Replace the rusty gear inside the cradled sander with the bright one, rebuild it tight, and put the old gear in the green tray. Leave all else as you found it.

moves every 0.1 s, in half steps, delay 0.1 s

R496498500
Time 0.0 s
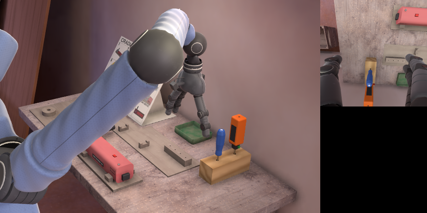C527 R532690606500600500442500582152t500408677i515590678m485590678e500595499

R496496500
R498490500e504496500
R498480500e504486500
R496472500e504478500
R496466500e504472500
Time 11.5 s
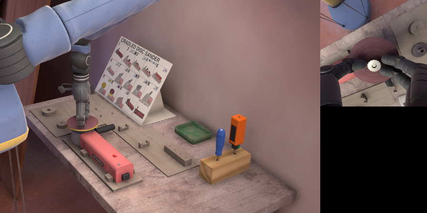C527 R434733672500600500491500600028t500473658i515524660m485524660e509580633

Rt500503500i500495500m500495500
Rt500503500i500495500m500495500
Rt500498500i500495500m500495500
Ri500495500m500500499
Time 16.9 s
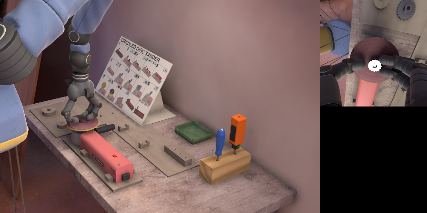C527 R433732672500600500576500565030t500472659i515523657m485526659e481551645

R496498502500586498500t500501500e596578463
R496500500500598498500e629620447
R498500500500598500500i500501501e618630445
R500500500500598500500
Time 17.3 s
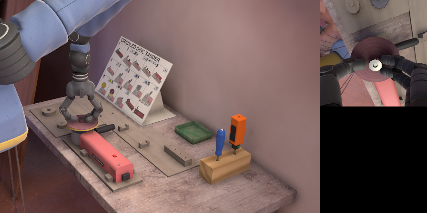C527 R433732673499600500600501504030t500473659i515525660m485526660e503572636

R496500502500598498500
R492498505500598496500
R494498502500598498500
R500498500500598498500
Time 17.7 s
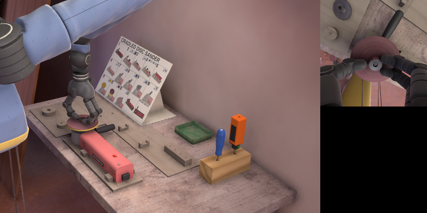C527 R433732673500600500578500437030t500473659i515525660m485526660e508579634

R500498500500596500500e515522489
R500498500500596500500
R498498500500598500500
R498498500500598498500e513522491
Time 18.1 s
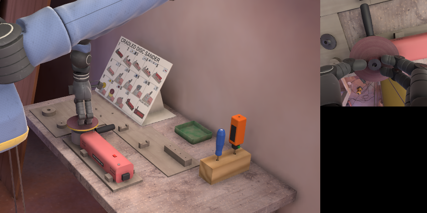C527 R434732673499600500517500401030t500473659i515525660m485526660e512584631

R498500500500596498500
R498498502500596498500e510518493
R498498500500598500500
R498498498500598500500e515520487
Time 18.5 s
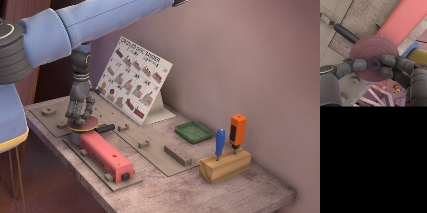C527 R434732673500600500448500415030t500473659i515525660m485526660e514588630

R498500498500598500500
R498498500500596498500
R498498500500596498500e511518491
R498498498500598498500
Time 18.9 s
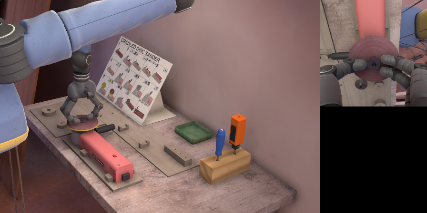C527 R434732673500600500408500462030t500473659i515525660m485526660e515592629

R498498498500598500500e513518487
R496498498500596500500
R498498498500596500500
R496498498500598500500e507520491
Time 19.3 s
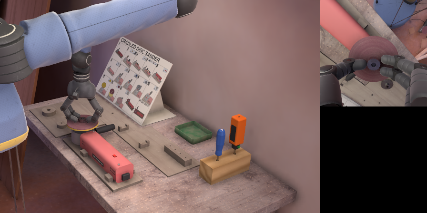C527 R434732673500600500408500540030t500473659i515525660m485526660e518597627

R496498498500598500500
R496498500500596498500
R496498498500596498500e506520496
R496498500500598500500
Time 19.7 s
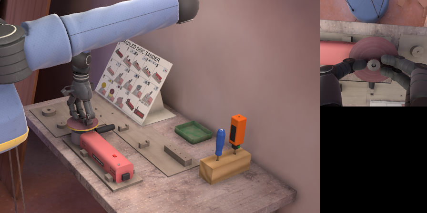C527 R434732672500600500458500591030t500473659i515525660m485526660e519600627

R496498500500576500500t500505500i500495500m500495500
R498500498500538500500
R496498500i500495500
Rt500499500i500499500m500501500e498494500
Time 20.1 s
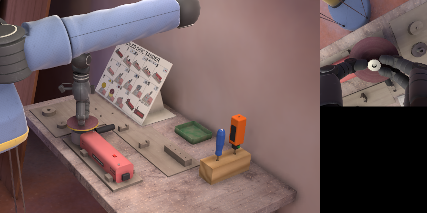C527 R434732672500600500492500600022t500476659i515521660m485522660e520603626

Rt500505497i500495498m500496498
Rt500512493i500490495m500490495
Rt500515492i500489494m500488495
R498498500500480500500m500489495
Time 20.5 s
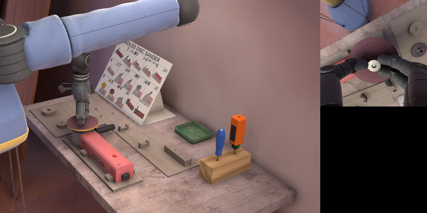C527 R434732672500600500491500600019t500477658i515517659m485521659e519602626

R500496500500442500500t500514493i500491496m500488495
R500496500500412500500t500513494i500492497m500489496e496486500
R500496502498402498500t500512495
R498498502498402500500t500510495i500493497m500490496e494482504
